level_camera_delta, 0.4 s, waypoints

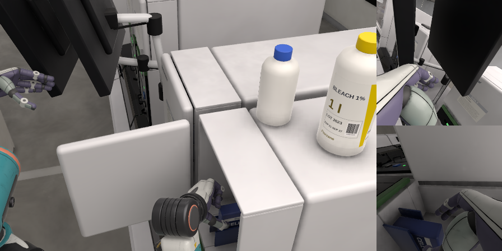R 66 720 583, 67 72 17, -23 -1 97, 57, tips 15 11 122, 24 83 123, 6 84 123, -9 30 74, -18 31 65. L -374 523 801, 90 43 -11, -12 0 -99, 93, tips 15 10 122, 21 -103 119, 4 -105 123, -13 -106 119, -28 -102 98. Camera 2166, -1 62 78, 100 1 0

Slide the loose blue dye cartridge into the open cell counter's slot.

R444472480500500500502t500499500i500502500m500501500r500502504l500501505 L500500500
